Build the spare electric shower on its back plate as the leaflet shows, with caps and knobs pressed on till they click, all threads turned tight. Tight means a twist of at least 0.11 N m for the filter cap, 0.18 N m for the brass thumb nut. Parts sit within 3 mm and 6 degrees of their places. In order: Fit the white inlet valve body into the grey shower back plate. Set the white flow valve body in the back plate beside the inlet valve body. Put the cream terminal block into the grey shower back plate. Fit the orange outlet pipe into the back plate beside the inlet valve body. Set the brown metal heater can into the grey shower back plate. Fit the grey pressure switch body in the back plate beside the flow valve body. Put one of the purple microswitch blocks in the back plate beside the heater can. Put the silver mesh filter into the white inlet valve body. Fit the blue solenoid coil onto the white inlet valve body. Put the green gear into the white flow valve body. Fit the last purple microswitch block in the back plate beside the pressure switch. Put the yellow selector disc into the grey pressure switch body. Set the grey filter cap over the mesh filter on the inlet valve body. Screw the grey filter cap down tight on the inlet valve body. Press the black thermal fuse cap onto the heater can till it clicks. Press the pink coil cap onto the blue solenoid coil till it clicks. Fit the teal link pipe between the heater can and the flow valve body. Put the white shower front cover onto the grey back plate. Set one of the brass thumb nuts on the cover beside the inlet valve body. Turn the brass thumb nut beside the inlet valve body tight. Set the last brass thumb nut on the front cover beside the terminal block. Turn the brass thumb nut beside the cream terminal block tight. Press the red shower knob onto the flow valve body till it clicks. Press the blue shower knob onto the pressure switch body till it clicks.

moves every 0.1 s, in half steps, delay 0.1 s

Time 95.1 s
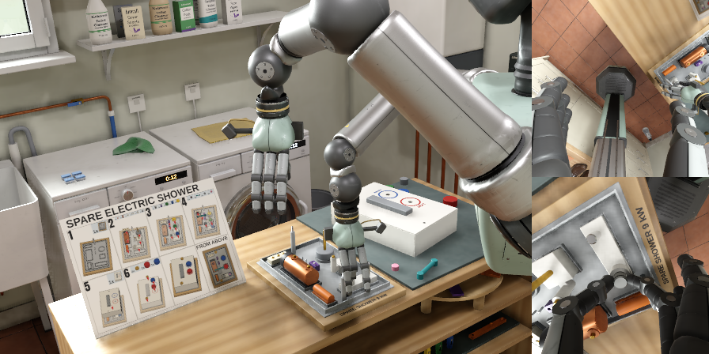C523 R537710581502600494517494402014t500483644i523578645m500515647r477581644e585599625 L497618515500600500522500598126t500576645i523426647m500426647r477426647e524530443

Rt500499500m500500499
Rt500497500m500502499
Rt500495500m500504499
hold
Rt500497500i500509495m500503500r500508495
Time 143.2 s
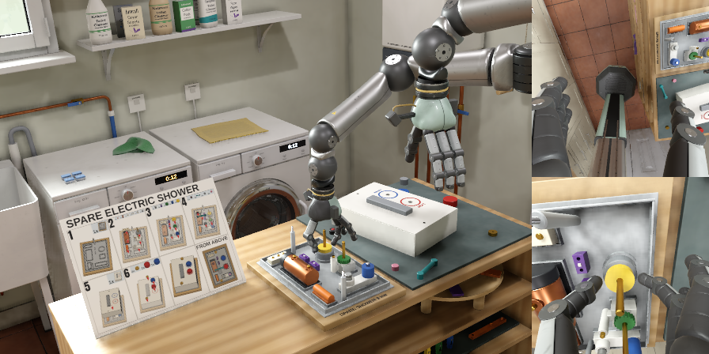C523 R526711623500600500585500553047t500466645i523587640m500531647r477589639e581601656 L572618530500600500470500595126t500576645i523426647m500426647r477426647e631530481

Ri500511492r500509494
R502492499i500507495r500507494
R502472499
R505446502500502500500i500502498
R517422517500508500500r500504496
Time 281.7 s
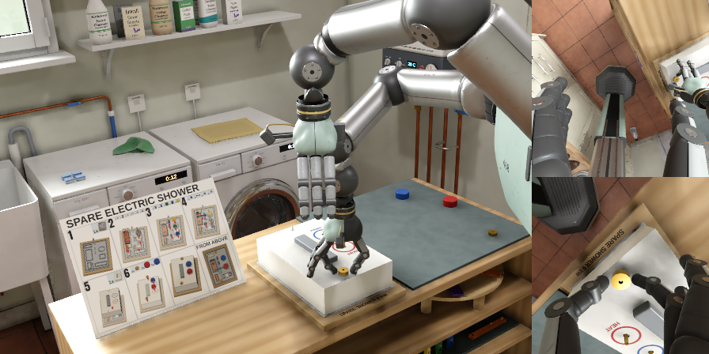C523 R533699569501600500400501509029t500476644i523581643m500522646r477582643e572602625 L515618507500600500504500600126t500576645i523426647m500426647r477426647e554530440

R502496499501390502500t500498501i500514491m500501501r500513490
R502498499500386500500i500511492r500510492
R502498499500384500500t500499500i500506495r500506495e495490498
R501498497500386500500r500504497
R501496497500384500500i500502498
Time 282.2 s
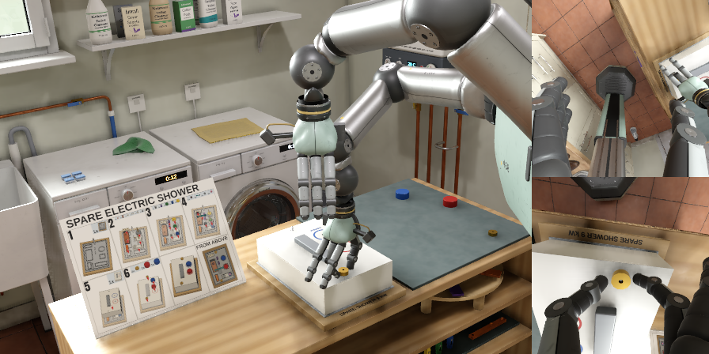C523 R533699570500600499436499423032t500474645i523600631m500524647r477600631e572599625 L515618507500600500504500600126t500576645i523426647m500426647r477426647e554530440

R502498499500386500500e495488498
R502498499500384500500i500501499
R501498497501386502500
R501498497501386502500
R504498499500384500500
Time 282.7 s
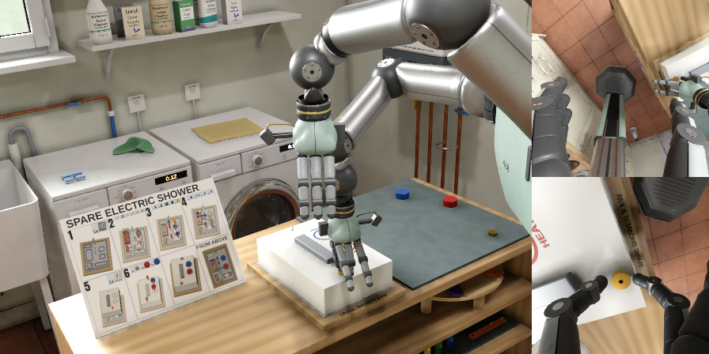C523 R533699570501600499538499407032t500474645i523602629m500524647r477603629e571597625 L515618506500600500504500600126t500576645i523426647m500426647r477426647e554530440

R504498499502386499500e492486496
R502498499500386500500
R500496496500386500500
R503498497500384500500
R503498497501384502500e494490496
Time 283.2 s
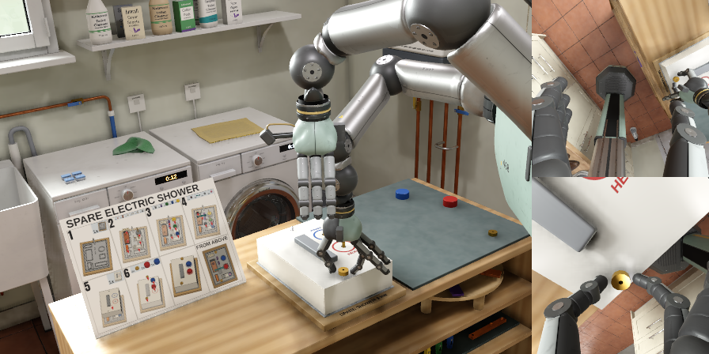C523 R533699570501600499599499489032t500474645i523602629m500524647r477603629e570595624 L515618506500600500504500600126t500576645i523426647m500426647r477426647e554530440

R502498499501392502500t500502500m500498500
R501498497500434500500t500505500m500494500
R501498497500476500500
Rt500505500m500495500
Rt500502500m500497499
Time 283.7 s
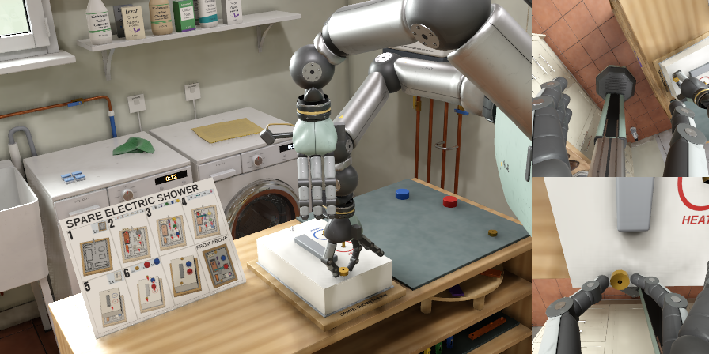C523 R533699570501600500581500559025t500477645i523602629m500520647r477603629e569593624 L515618507500600500504500600126t500576645i523426647m500426647r477426647e554530440

Rt500506499i500498502m500491497r500498501
Rt500510497i500495504m500484494r500495504
Rt500512495i500494505m500480492r500494505
Ri500494505r500494505
R502498499500506500500t500513495i500494505m500481492r500494505
R502498499500518500500i500493505r500494505
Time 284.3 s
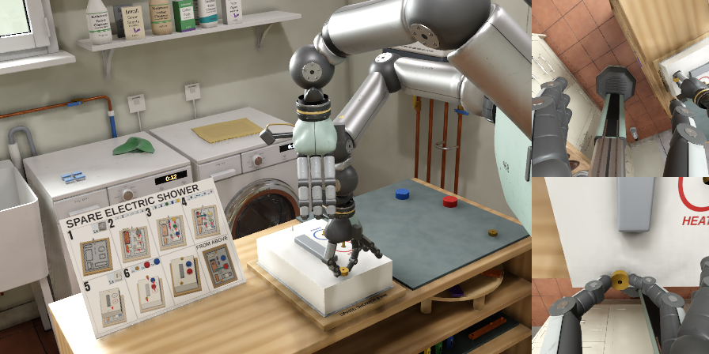C523 R533699570501600500581500559019t500480644i523597634m500517646r477597634e570593624 L515618507500600500504500600126t500576645i523426647m500426647r477426647e554530440

R502498499500556500500i500493504r500493505
R501498497500592500500i500493504r500494504e497506497
R501498497500610500500t500512496i500493504r500497502
R501498497500612500500i500493504r500497502
R502498499500616500500i500493504r500497502e499510498
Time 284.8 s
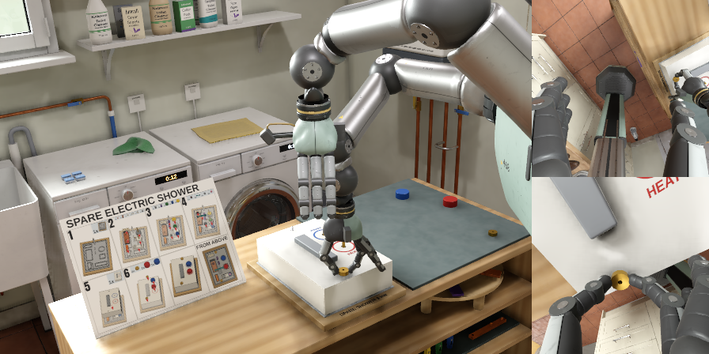C523 R533699570501600499600499503019t500481644i523587640m500517646r477589640e570595624 L515618506500600500504500600126t500576645i523426647m500426647r477426647e554530440

R502498499500614500500i500493503
R501498497500614500500
R501498497502614499500e497504499
R502498499502614499500
R502498499500612500500
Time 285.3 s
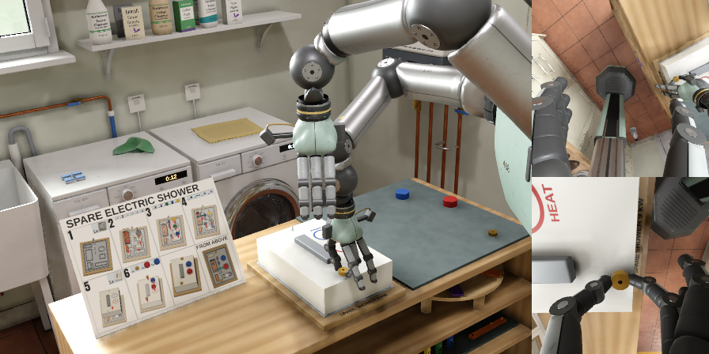C523 R533699569501600499559498419019t500481644i523578644m500517646r477586642e571597625 L515618506500600500504500600126t500576645i523426647m500426647r477426647e554530440

R502498499500612500500
R502500499500614500500e499508498
R502498499500614500500
R502498499500612500500
R502500499502612499500
